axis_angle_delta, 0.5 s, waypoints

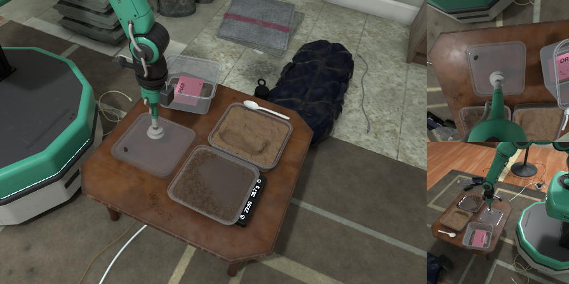R 489 89 298, 0 0 -100, 1 100 0, 40. Camera 817 -417 986, -20 61 -77, 91 40 8

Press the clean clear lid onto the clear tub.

position: 0.0 0.0 -0.3; rotation: -0.47 -0.88 0.02 0.3
